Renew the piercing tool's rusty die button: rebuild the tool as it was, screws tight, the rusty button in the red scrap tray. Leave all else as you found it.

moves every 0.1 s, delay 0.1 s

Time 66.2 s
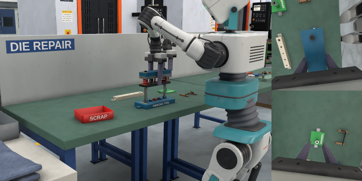C512 R553585766500600500566500425050e623526740 L527581682500600499566499425056e515494611

L477489529e505510522
L473496532e506515526
L474497531e507517526
L479501525502499501500e507515523
L485508519e505516518
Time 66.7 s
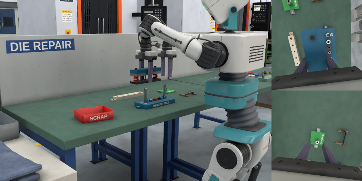C512 R552585766500600500566499425050e623525740 L514582697501600499566498425056e518501622

L491517511e502515513
L495523506e499515508
L499527501e498514506
L501527500e499510503
L501521500e500508503
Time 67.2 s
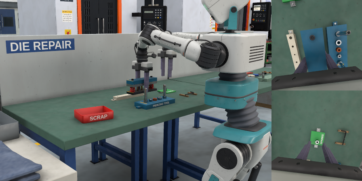C512 R552585766500600500566499425050e623526740 L510600702501600500566499425056e518512629

L501512500e500506502
L501505500e500503501
L501501500
L500499500
L500497500
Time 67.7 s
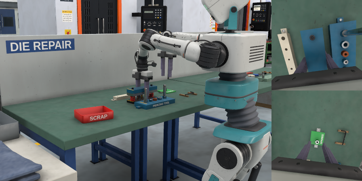C512 R552585766500600500566499425050e623525740 L511611702501600500566500425056e518518631

L501495499
L501503499500500500524
hold
hold
hold
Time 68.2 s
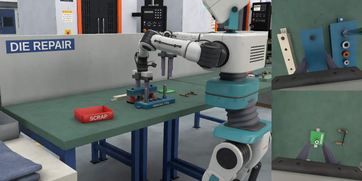C512 R553585766500600500566500425050e623525740 L510611702500600500566500425056e518519631

hold
L501503498
hold
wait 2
R499504499500500500505 L500495499
R499509498 L500487499
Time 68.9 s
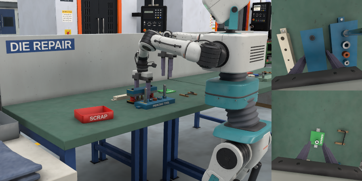C512 R553585766500600500566500425050e623526740 L511612702500600500566500425080e518520631

R498515496 L500474500
R497519496 L500464500
R497521495 L501460499e503477495
R497520495 L503461496500500500462e503475493
R498516496 L510470488
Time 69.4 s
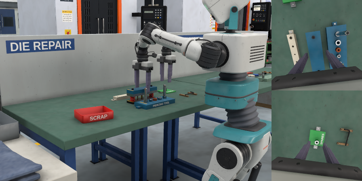C512 R551595763500600500566500425055e623530740 L511595701500600500566500425080e518511629

R498511497 L518480479
L525490470
L529498465
L527506468e496485479
L521514475
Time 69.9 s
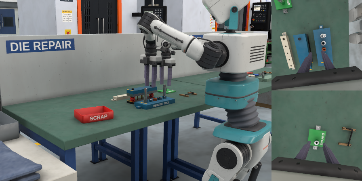C512 R551599762500600500566500425055e622532740 L523587687500600501566501425042e515499616

L513523484
L506529492
L503527497
L502522499
R500500500 L501516499
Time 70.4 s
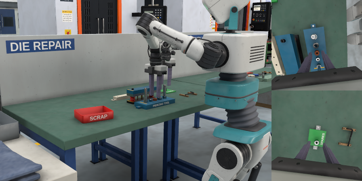C512 R551599763500600500566500425055e622532740 L528600680500600500566500425042e513500614

L500511500
L500506500
hold
hold
L499500500500500500468
hold
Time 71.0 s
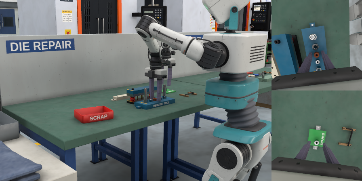C512 R551599763500600500566500425055e622532740 L528605680500600500566500425042e512503615

L500500500
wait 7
L500501500
hold
hold
R500505500 L500500500500491500500e503495502
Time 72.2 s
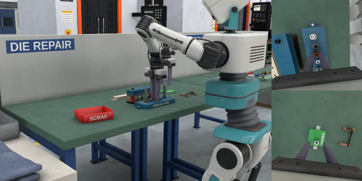C512 R551599762500600500566500425055e622532740 L528605680500600500566500425023e512503615

R500509500 L500499500500483500500
R500511501 L500499500500479500500
R500512500 L500498500500482500500
R500511500 L500497500500499500500
R500509500500500500460 L500496500500517500500
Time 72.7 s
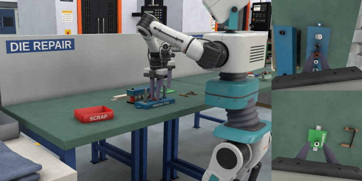C512 R551604763500600500566500425055e622534740 L528605680500600500583500445023e514501616

R500505500500500500460 L500495500500526500500
R501501500500500500460 L500494500500528500500e498501497
L500494500500529501500
R501499500500500501471 L500493500500525501500
L500493500500505500500
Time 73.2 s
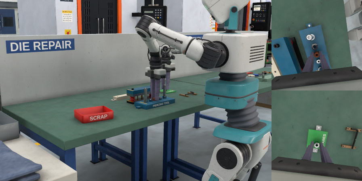C512 R551606763500600499566499425023e622535740 L528604680500600500553500415023e512503615

L500493500500484500500
L500493500500474500500
L500493500500472500500e506489501
L500493500500472500500
L500493500500475501500
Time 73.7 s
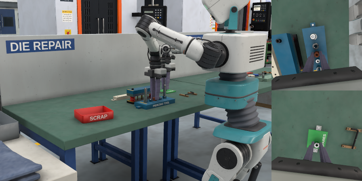C512 R551606763500600499566500425023e623536740 L528604680501600500571499429022e513502615

L500494500500492501500
L501494500500511500500
L501493500500519500500
L501494500501519500500
L500495500501513500500
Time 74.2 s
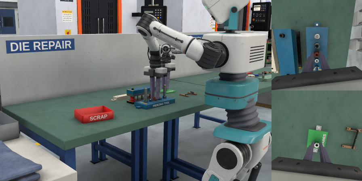C512 R551606763500600499566500425023e623536740 L528603680500600499574500433022e513501615

hold
hold
hold
hold
hold
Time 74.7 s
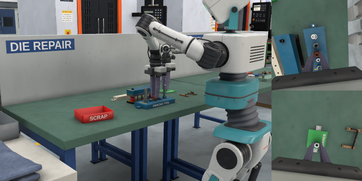C512 R551606763499600499566500425023e623536740 L528601681500600501566500425022e512502614

L501501499
L501501498
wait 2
L500500500
hold
R500496500 L500497500
R500491500 L500490500
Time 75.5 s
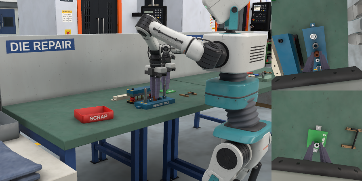C512 R551606763500600499566500425023e623536740 L528602680500600500566500425022e512502614

R500483500 L500479500e504488496
R500475500 L500468500
R500471498 L499462498
R499471497 L495461497
R498474492500500499500 L486468493
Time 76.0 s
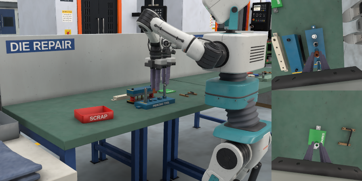C512 R551596763499600500566500425023e623531741 L528588680500600501566500425022e514496610

R497477484 L475479486e496493481
R495482474 L463489479
R493487463 L453495474
R491491456 L449501469
R490492452 L450505466
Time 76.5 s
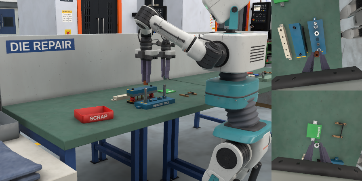C512 R548585751500600500566500425023e622525740 L511578671500600501566500425022e510494597

R490492450 L452507465
R490492451 L455508462
R490492451 L457511460e491520467
R490492450 L458512458e492525467
R489493451 L458512457
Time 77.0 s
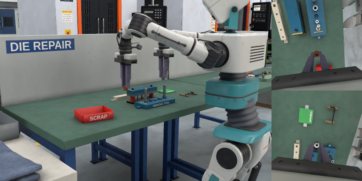C512 R543580724500600500566500425023e616523736 L485582651501600501566500425022e504503579

R488495452 L458512457
R486496452 L459513458
R483498452 L459513458499500501500
R482500455 L461511460
R482502458 L466510465
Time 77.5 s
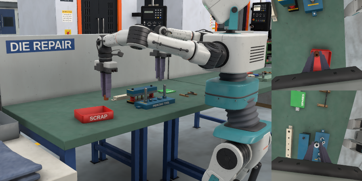C512 R535578697500600500566500425023e603521726 L462589627501600500566500425022e502514564

R486506466 L474508474
R491514477 L483504483
R495522488 L491502491
R498526496
R499524499
